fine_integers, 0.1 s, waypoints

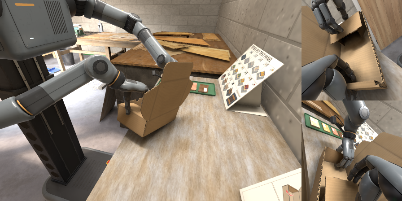R 463 -4 124, 15 2 -99, 79 59 14, 55, tips -5 -8 119, 25 61 122, 6 66 124, -14 64 121. L 534 120 25, -1 -2 -100, -2 100 -2, 18, tips 10 -26 123, 25 -59 122, 6 -62 123, -14 -64 121. Base. Camera 633 -460 454, -22 82 -53, 96 26 0
46297,-440,12419,13540,26897,1370,5528,-491,-807,11871,2486,6130,12249,560,6611,12353,-1409,6393,12111,53409,12042,2458,261,-31342,377,1846,1022,-2587,12253,2467,-5932,12244,560,-6235,12319,-1410,-6398,12070,0,0,0

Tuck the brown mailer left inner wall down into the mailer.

46550,-746,12408,13198,27106,1341,2765,1809,3702,11991,2454,6111,12241,560,6645,12347,-1363,6388,12113,53443,12017,2344,274,-31342,328,30,1853,-4831,11845,2527,-6042,12238,560,-6258,12326,-1411,-6216,12008,-3,0,9
